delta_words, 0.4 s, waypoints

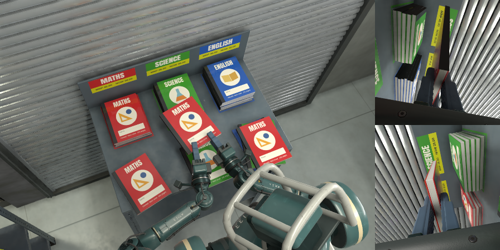R 111 1291 596, -56 0 83, 0 100 0, 12. L 50 1291 553, -16 -1 99, 0 -100 -1, 12. Base. Camera 2302, 2 90 45, 100 -2 0

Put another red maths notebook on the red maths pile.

R right 1 near 1 tipaway 0 open 28 L away 1 tipaway 0 close 12 B500500500
